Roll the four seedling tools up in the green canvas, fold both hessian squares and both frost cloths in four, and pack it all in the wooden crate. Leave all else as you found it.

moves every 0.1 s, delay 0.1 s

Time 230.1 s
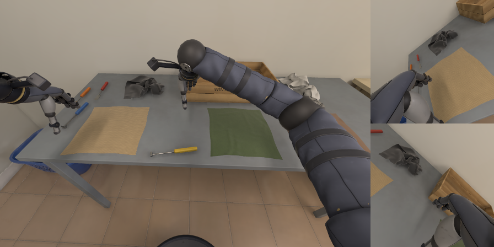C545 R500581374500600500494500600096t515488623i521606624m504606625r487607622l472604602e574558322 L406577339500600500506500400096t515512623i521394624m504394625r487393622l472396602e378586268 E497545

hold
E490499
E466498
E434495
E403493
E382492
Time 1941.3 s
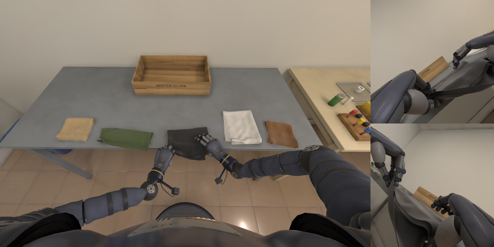C555 R522676343445560558459420544081t514498624i522595625m504595625r487595622l473594607e598600292 L486670330523572566477569432000t515462626i522447626m503448627r487453622l472451610e403618252 E500555

hold
hold
hold
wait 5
R499500497m500499500
R497499494t501501500m500499500r501497500l499500500
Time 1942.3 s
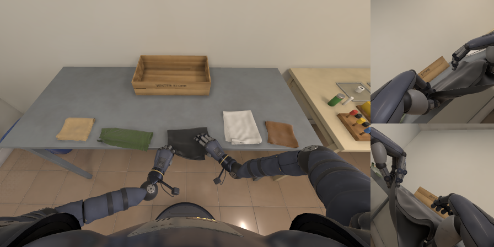C555 R521676343445560558459420544081t514498624i522595625m504595625r487595622l473594607e598600292 L486670330523572566477569432000t515462626i522447626m503448627r487453622l472451610e403618252 E500555

R496498491499500499500t501506501i499497500m500498500r501494500l499497501
R496497491t500503500m500497500r500498500l500499500
R497496494499500499500t500503500i500499500m500499500r500497500l500499500
R499496496t500509500i500496500m500497500r500497500
R500495498499501499500t500504500m500495500l499501500
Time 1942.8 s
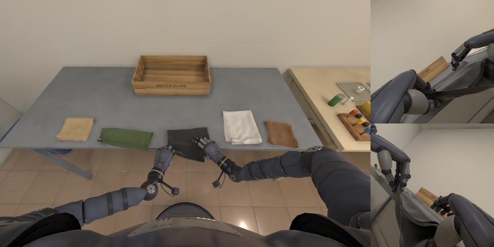C555 R519674339446562557457422545072t515505625i521592625m504592625r488590622l473587610e600599291 L486670330523572566477569432000t515462626i522447626m503448627r487453622l472451610e403618252 E500555

R500494498498502499500t500503500i500496500m500495500r500496500l499499499e505494502
R500492498498503499500t500502500i500495500m500495500r500496500
R500492498499505498500t500503500m500495500r500496500l500497499
R501491498499508498500t500503500i500495500m500495500r500495500l500498500
R502491498499510499500t500503500i500495500m500495500r500495500l500496500
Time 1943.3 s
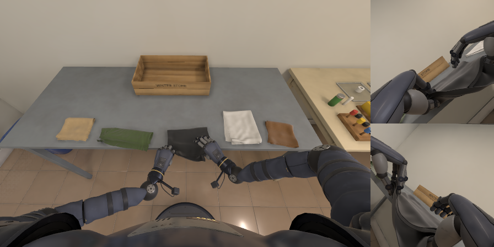C555 R519671338452565559459424550060t515509625i521585625m504585625r488584622l473585609e603597291 L486670330523572566477569432000t515462626i522447626m503448627r487453622l472451610e403618252 E500555

R503493498499511500500t500503500i500495500m500495500r500496500
R503494499499511500500t500503500i500495500m500495500r500496500l500497500
R503496500499509499500t500504500
R502498500499506499500t500504500
R501499500500503500500t500504500i500498500m500499500r500494500l500494500
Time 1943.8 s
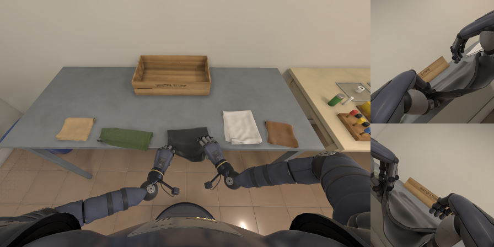C555 R521667337465567565468426559048t515514625i521578625m504578625r488578622l473580609e605599287 L486670330523572566477569432000t515462626i522447626m503448627r487453622l472451610e403618252 E500555

Rt500510498i500494499m500496499r500493500l500493500
Rt500501500i501500500m499500500r500502500l500501500
Rt500498500i500502500m500501500
hold
hold
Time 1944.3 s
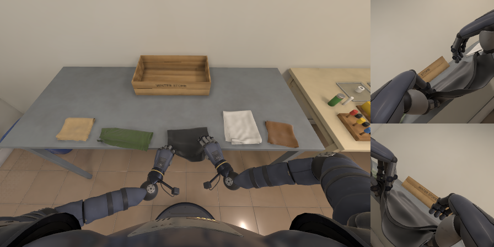C555 R522667337466567566469426559044t515518624i521576625m504577625r488577622l473579609e605599286 L486670330523572566477569432000t515462626i522447626m503448627r487453622l472451610e403618252 E500555

hold
R499500500500501500500t500501500r500496500l500497500
R499500500499502500500t500506500i500497500m500499500r500494500l500494500
R500500500499503500500t500504500m500497500r500497500l500497500
R500500501500503499500t500503500i500498500m500499500r500497500l500497500
R500501500500503499500t501509498i500495499m500497499r500497500l500497500
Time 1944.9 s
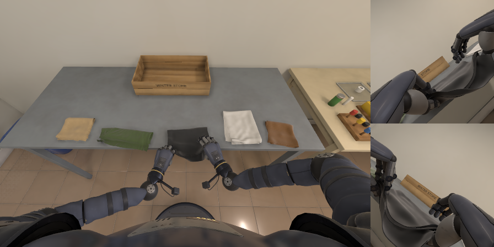C555 R522667338469568567471426561039t515521624i521574625m504575625r488573622l472575609e604600286 L486670330523572566477569432000t515462626i522447626m503448627r487453622l472451610e403618252 E500555

R500501500499504500500t500504500i500495500m500495500r500494500l500495500
R500501500499504500500t500503500l500495500
R501501500499504499500t499501501i500497501m500493501r500494500l500495500
R501501500499504499500t500503500i500496500m500496500l500496500
R501501500499503500500t500507500i500495500m500492500r500494500l500495500
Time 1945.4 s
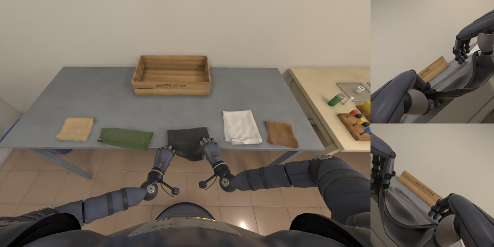C555 R522668338474569567475428565026t515527624i521568626m504567625r488565622l472567609e603602285 L486670330523572566477569432000t515462626i522447626m503448627r487453622l472451610e403618252 E500555

R501502499499502500500t500504500i500494500m500495500r500495500l500495500
R500502498t500503500i500495500m500495500r500494500l500495500e498500502
R500502498t500503500i500494500m500495500r500495500l500495500
R501503498499501500500t500504500i500494500m500495500r500494499l500495500
R501502497t500504500i500494500m500495500r500494499l500495500
